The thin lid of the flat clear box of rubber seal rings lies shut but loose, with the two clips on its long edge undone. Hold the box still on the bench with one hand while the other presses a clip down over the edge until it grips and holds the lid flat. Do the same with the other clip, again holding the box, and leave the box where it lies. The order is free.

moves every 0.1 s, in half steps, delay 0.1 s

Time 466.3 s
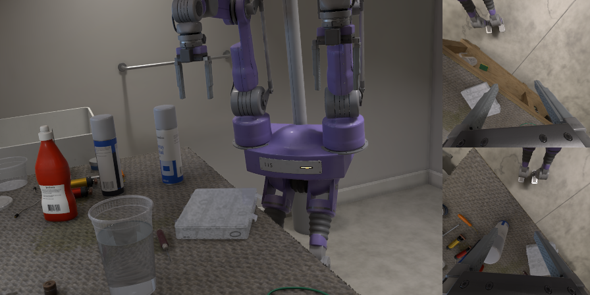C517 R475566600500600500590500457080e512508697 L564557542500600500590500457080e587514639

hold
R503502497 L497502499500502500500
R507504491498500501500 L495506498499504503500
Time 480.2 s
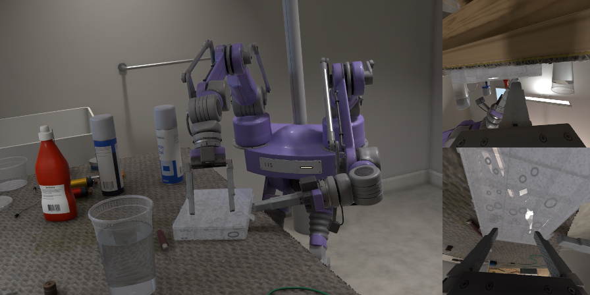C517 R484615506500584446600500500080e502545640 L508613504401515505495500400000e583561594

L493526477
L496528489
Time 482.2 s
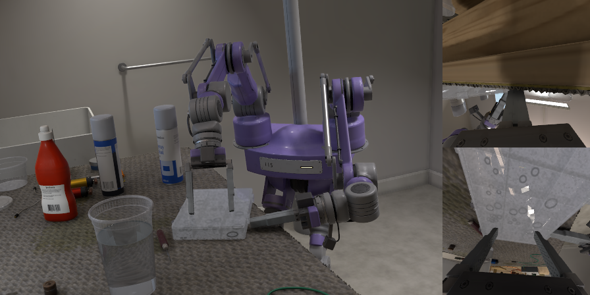C517 R484615506499583444600500499080e502544641 L505621501401514504496500400000e582571590

R522532496506498498500
R517532495 L470504501
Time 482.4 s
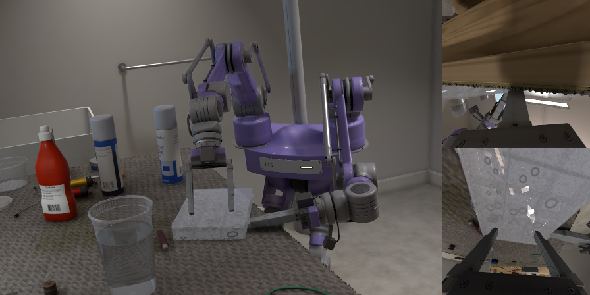C517 R484615506499583444600500499080e502544641 L505621501401514504496500400000e582571591

R509532496 L478504500
R505526496 L497500497499500498520
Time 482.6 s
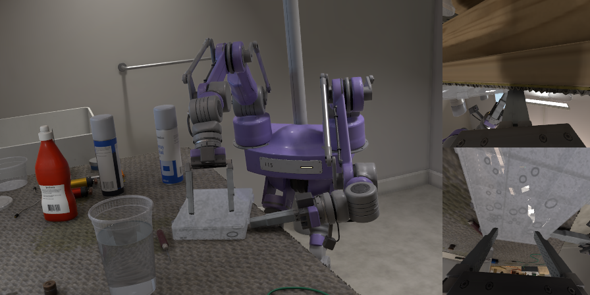C517 R484615506499583444600500499080e502544641 L505621501401514504496500400000e582571591

R505516496 L520496496
R504494500 L545476499500500500540
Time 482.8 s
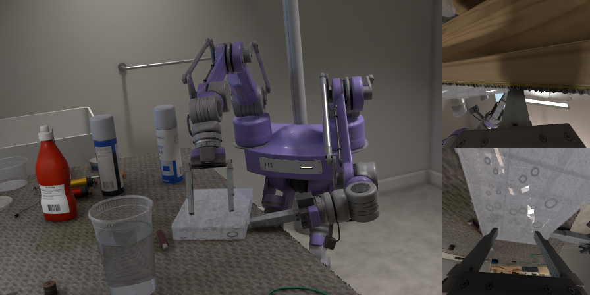C517 R484615506499583445600500499080e502544641 L506621501401514505495500400000e582571591

R505464507 L561448506
R502436516 L558434516500500500540
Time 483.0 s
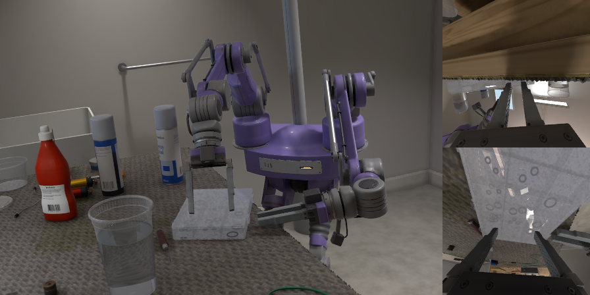C517 R484614506500584446600500499080e503544641 L511618501401514504496500400028e584568591

R500428528 L549436519
R500440526 L534452514500500500531
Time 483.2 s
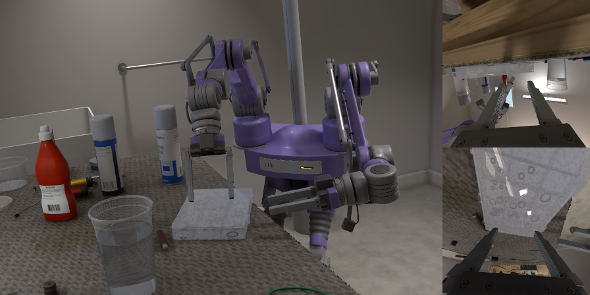C517 R484606508500584446600500499080e503541643 L517610503401514504496500400057e587561593

R500462517 L525470507
R501482508 L514486503
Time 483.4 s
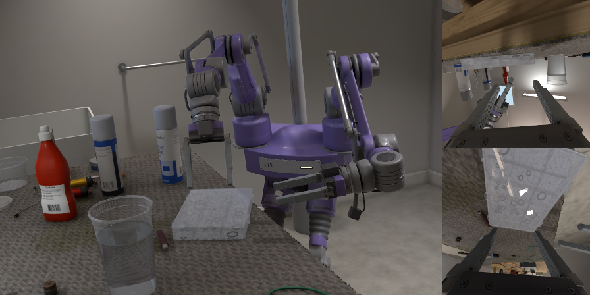C517 R484600511500584446600499499080e503537646 L520605504401515504496500400080e588556595

R500492504
hold
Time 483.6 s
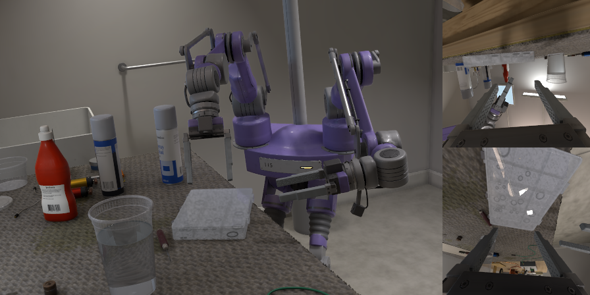C517 R484598512500584446600499499080e503536647 L522604504401514504496500400080e589554596

hold
hold
hold
